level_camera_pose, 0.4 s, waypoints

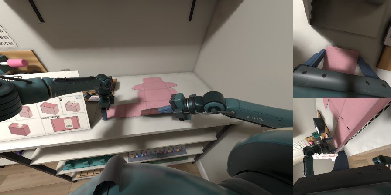R 68 349 307, -75 57 34, 52 82 -22, 0. L -240 456 394, -17 98 -3, -12 1 99, 102. Base. Head -15 41. Camera 1291, 0 66 75, 100 0 0
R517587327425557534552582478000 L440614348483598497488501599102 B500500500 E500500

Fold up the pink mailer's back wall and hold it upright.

R526581326423557527547580463000 L440614347482598501488497599088
